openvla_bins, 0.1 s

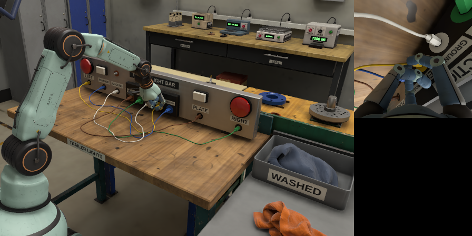R -97 -47 1470, 22 65 73, 52 -71 47, 17, tips 0 26 101, 6 -9 134, -9 -8 136. Base. Camera 1485, 4 -91 -42

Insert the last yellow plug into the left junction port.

128 128 128 128 128 128 4 128 128 128 128 128 128 128 128 128 128 128 128
